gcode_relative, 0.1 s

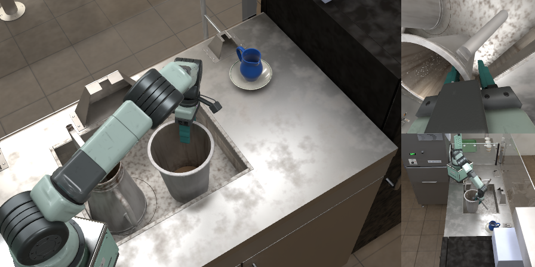R 485 -206 75, -25 3 -97, 97 -1 -25, 45. Camera -336 -557 1385, 52 20 -83, 25 -97 -8

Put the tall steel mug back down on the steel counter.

G91 G1 X3.3 Y0.0 Z13.8
